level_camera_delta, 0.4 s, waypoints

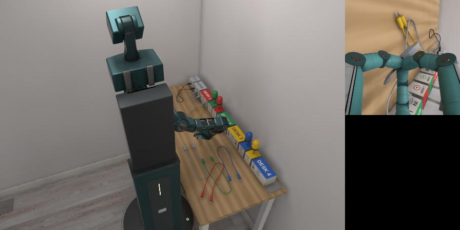R 119 1212 1206, -44 52 73, 37 -64 67, 0, tips 0 -9 137, 5 3 135, -9 5 138. Base. Camera 1287, -3 67 74, 100 4 0

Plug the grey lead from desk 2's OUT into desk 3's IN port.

R500500500500500500506t500516486i483490484m521488479 B527499461
